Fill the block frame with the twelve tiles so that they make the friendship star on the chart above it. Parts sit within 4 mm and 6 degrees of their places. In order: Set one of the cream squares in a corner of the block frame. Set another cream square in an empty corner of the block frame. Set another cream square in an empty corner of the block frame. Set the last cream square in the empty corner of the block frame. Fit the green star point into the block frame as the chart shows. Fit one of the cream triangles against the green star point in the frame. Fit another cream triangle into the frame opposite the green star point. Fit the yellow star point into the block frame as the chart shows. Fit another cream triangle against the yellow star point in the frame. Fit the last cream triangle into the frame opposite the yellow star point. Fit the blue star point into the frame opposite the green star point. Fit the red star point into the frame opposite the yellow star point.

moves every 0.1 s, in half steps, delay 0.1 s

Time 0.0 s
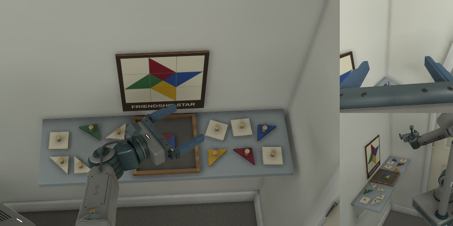C559 R510801424584507554554482418110e462760311

hold
R502502501
R504514506495500504500
R508534515491498509500
R512556524486498515500
R516576531480496521500
R516596535477496527500e517494556
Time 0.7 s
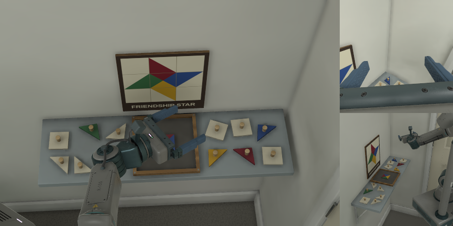C559 R511809427583518554556480420110e462759318

R514614539475496532500e519496568
R510628541473494536500
R507636539472494537500
R506640537474494538500
R502640537478494538500e499514603
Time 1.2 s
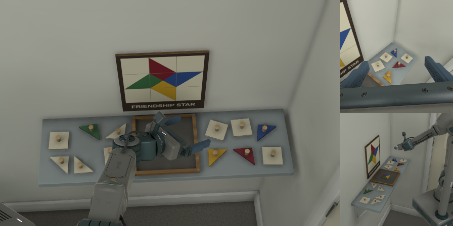C559 R514841437570553548566479427110e465759340

R500632536482494536500e491520605
R497620537485492533500e482526605
R506608537492494529500e478534605
R511592539499494524500e471540602
R514574543505494516500e465546595
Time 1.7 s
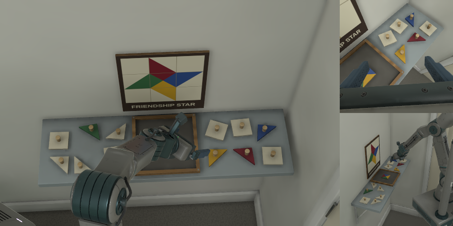C559 R515874446548577542574490433110e460767368

R519556546509494509500e462550588
R523540548512492504500e459554580
R526518554514490498500e457554572
R526506551516488495500e455554562
R522494549516488490500e455554553
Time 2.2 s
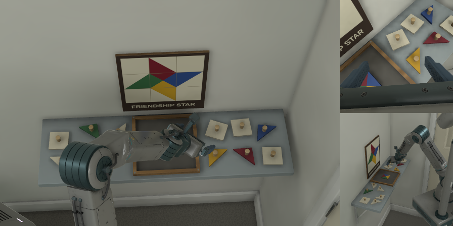C559 R520885459540575552579500438110e449780387

R519486546517488488500e457550545
R515482541514488489500e463544537
R511482535513488488500
R506482528510490489500
R503486517
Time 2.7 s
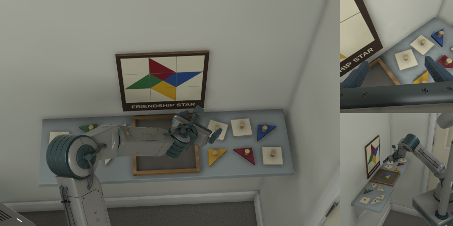C559 R525882470540564565585500447110e441791396

R501494507504498497500
R502498501
hold
hold
hold
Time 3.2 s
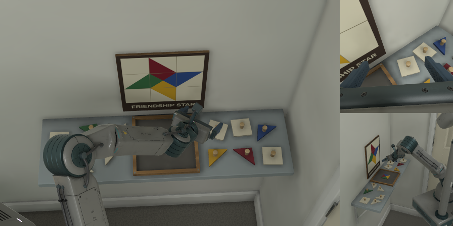C559 R525880472540562567586500449110e440791396

R507516499500500500460
R517534497500500500460
R531560496499500502460
R539574493499502502460
R537570494497502501462
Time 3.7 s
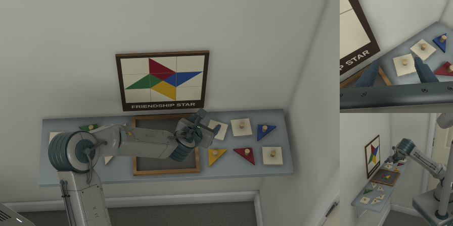C559 R531891471540562567585500448041e442801405

R524552497
R513526496500500500500
hold
hold
hold
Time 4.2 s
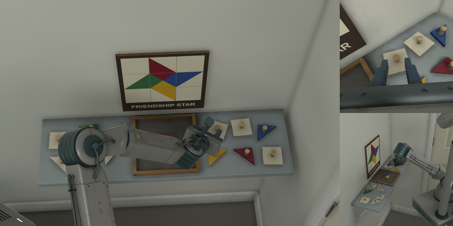C559 R534898470541563566585500448032e444807409

hold
R504508509
R509518518
R514526525
R516530526
R516524522
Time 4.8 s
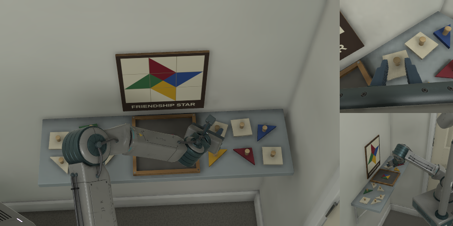C559 R536903475541563566585500448032e447812412

R510518516
R504510509
hold
hold
R500500500500500500475
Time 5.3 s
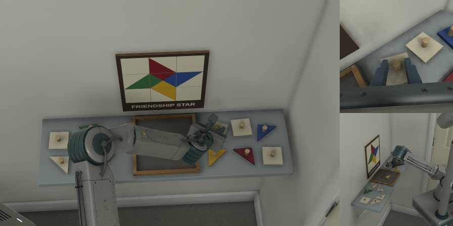C559 R538906477541563566585500448032e448815414

hold
hold
hold
R501496498
R500486500
R497476501
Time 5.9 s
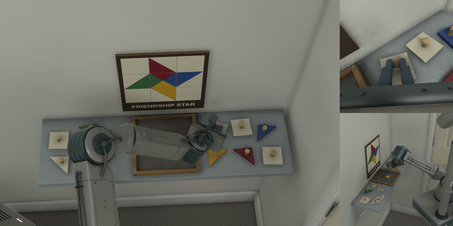C559 R538905477541563566585500448014e449814414

R481466502500494500500
R462462503500484500500e483468480
R435472509500474500500
R410490515500466500500
R402506515500462500500
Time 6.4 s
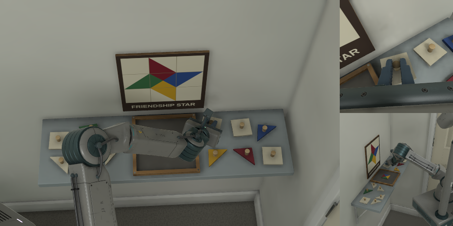C559 R528898478532563571591500459014e444807409

R408514514500464500500
R432516510500474500500
R457512505500484500500
R480506503500492500500
hold
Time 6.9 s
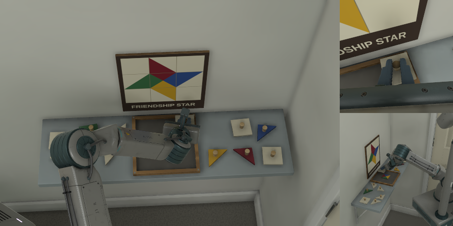C559 R510901481514563576598500482014e439808408

hold
hold
R501502498
R501506498
R501510498
R501514498
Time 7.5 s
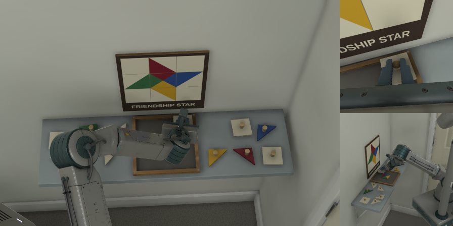C559 R510902481514563576598500483014e439809409

R500514500
R502512501
R502506501
R502502501
hold
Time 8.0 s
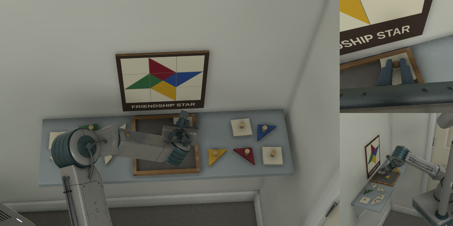C559 R510904481514563576598500483014e440811410

hold
R500502500500500500510
R500502500500500500507
hold
hold
R500492500
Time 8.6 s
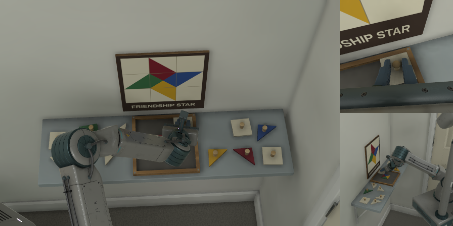C559 R510905481514563576598500483021e440811410

R500482500
R501470498
R503462499
R510468498500504500511
R527482496500512500500
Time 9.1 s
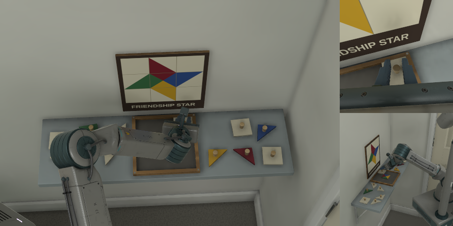C559 R511898481514563576598500482023e440805407

R555496490500524500500
R586500485502538501500
R608500481502548501500
R621500479500552500500
R619500478500552500500
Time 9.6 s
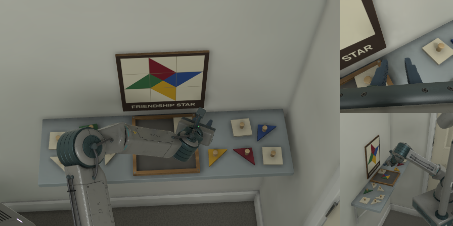C559 R533897477539563567586500450032e446807409

R612498478501550498500
R588500482501540498500
R557506489501526498500
R532506494500514500500
R513504497500506500500
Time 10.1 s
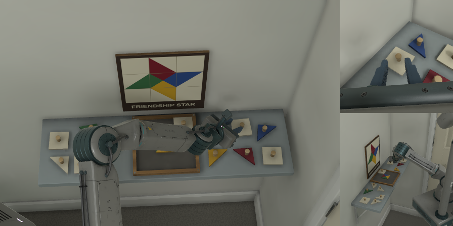C559 R553898474558562553567500426032e453810412

hold
hold
hold
R508508506
R515518514
